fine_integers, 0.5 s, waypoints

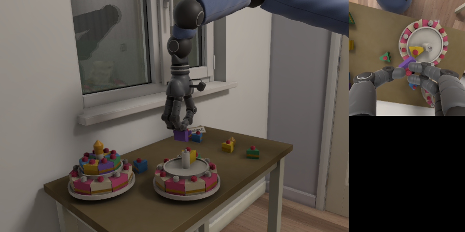R 784 -81 168, 0 2 -100, 37 93 2, 5, tips 0 -15 158, 15 12 160, -15 13 160. Base. Camera 595 790 441, 23 -94 -25, -97 -23 -4
78449,-8080,16761,-5857,-30859,-326,459,0,-1477,15794,1517,1211,15966,-1517,1252,16035,0,0,0

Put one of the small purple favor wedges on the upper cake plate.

79673,-3632,14997,-6017,-30926,-423,0,0,-1110,15611,1517,953,15857,-1517,882,15888,4,3,-1
